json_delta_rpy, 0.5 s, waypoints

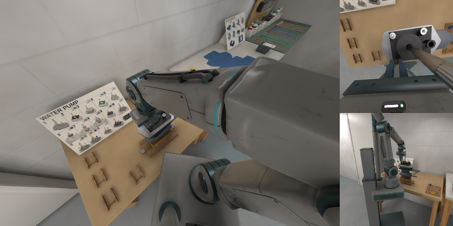R 222 283 315, 6 9 -99, 75 -66 -1, 12. Base. Head 9 55. Camera -5 161 739, 57 9 -82, 15 -99 0

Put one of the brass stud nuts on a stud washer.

{"arm": {"position": {"x": -0.7, "y": 1.8, "z": -0.2}, "rotation": {"roll": -0.1, "pitch": -0.2, "yaw": -63.6}, "grip": 0.09}, "base": {"forward": 0.1, "left": 0.0, "turn_left": 0.0}}
